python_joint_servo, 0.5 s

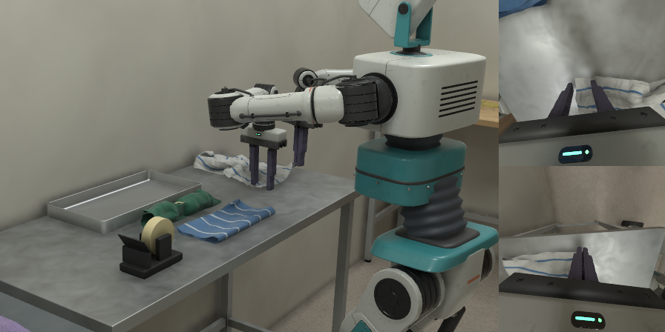R joints 81 30 -85 86 -97 89 148, 508 -131 854, 0 3 -100, -100 3 1, 2. L joints 79 24 -88 92 -99 86 166, 469 74 834, 0 -3 -100, 99 14 0, 44. Torso joints 334. Base. Camera -838 1486 1446, 67 -69 -28, -71 -70 3
right.servo_j([1.407, 0.516, -1.479, 1.502, -1.692, 1.547, 2.575])
right.gripper.move(0.002)
left.servo_j([1.386, 0.427, -1.535, 1.606, -1.731, 1.504, 2.893])
left.gripper.move(0.044)
torso.move(0.334)
base.move(0.000, 0.000, 0.000)

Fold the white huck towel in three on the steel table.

right.servo_j([1.407, 0.516, -1.479, 1.501, -1.692, 1.547, 2.574])
right.gripper.move(0.003)
left.servo_j([1.386, 0.422, -1.535, 1.584, -1.732, 1.501, 2.884])
left.gripper.move(0.038)
